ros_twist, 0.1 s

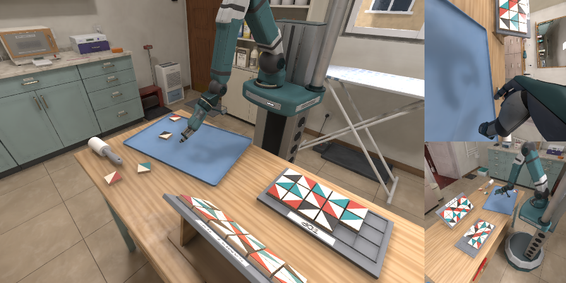R 513 -34 75, 35 -49 -80, 79 61 -3, 39, tips 15 9 124, 15 84 126, 7 44 74. Base. Camera 853 616 554, -48 -66 -58, -80 60 -1

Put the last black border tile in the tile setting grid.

twist: {linear: {x: 0.056, y: -0.229, z: 0.003}, angular: {x: -0.06, y: -0.11, z: -0.44}}
gripper: {position: 0.039}
thumb: {thumb_x: 0.000, thumb_y: 0.000, thumb_z: 0.000}
index: {index_x: 0.000, index_y: 0.000, index_z: 0.000}
middle: {middle_x: 0.000, middle_y: 0.000, middle_z: 0.000}
cmd_vel: {linear: {x: 0.000, y: 0.000}, angular: {z: 0.00}}
